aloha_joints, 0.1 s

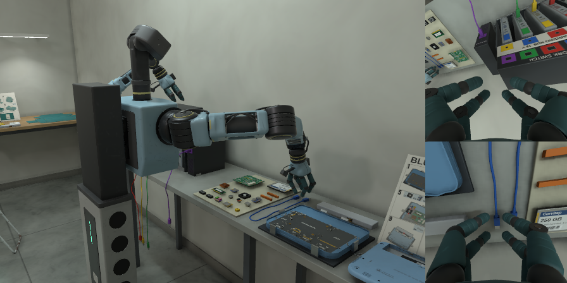R joints 100 46 -121 83 90 -57 -45, 582 -291 815, 23 -3 -97, 12 99 0, 20, tips 19 -18 131, 19 18 131, -19 18 131, -19 -18 131. L joints 132 89 -91 121 105 -94 -74, 413 335 1136, 50 -18 -85, 34 94 0, 37, tips 19 26 111, 19 -26 111, -19 -19 131, -19 18 131. Torso joints 634. Base. Camera -467 -1038 1324, 60 76 -24, 78 -62 -1
[2.306, 1.555, -1.586, 2.104, 1.827, -1.634, -1.297, 0.33, 0.019, 0.026, 0.111, 0.019, -0.026, 0.111, -0.019, -0.019, 0.131, -0.019, 0.018, 0.131, 1.746, 0.801, -2.119, 1.449, 1.578, -0.997, -0.791, 0.18, 0.019, -0.018, 0.131, 0.019, 0.018, 0.131, -0.019, 0.018, 0.131, -0.019, -0.018, 0.131, 0.634, 0.000, 0.000, 0.000]

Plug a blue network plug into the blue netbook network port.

[2.306, 1.555, -1.587, 2.104, 1.827, -1.633, -1.297, 0.33, 0.019, 0.027, 0.112, 0.019, -0.026, 0.111, -0.019, -0.018, 0.131, -0.019, 0.018, 0.131, 1.740, 0.798, -2.123, 1.451, 1.561, -0.984, -0.777, 0.37, 0.019, -0.029, 0.119, 0.019, 0.029, 0.113, -0.019, 0.029, 0.113, -0.019, -0.029, 0.113, 0.634, 0.000, 0.000, 0.000]
